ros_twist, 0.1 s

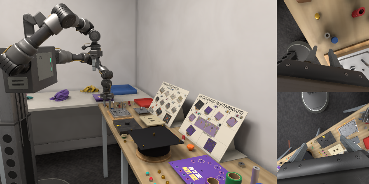R 454 54 437, 0 0 -100, 0 100 0, 110. L 454 442 43, 0 0 -100, 96 -26 0, 38. Base. Camera 772 -1367 611, -2 97 -23, 100 2 1

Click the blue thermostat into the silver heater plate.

right_twist: {linear: {x: 0.000, y: 0.000, z: 0.000}, angular: {x: 0.00, y: 0.00, z: 0.00}}
right_gripper: {position: 0.110}
left_twist: {linear: {x: 0.100, y: 0.063, z: 0.012}, angular: {x: -0.01, y: -0.01, z: 0.86}}
left_gripper: {position: 0.038}
cmd_vel: {linear: {x: 0.000, y: 0.000}, angular: {z: 0.00}}
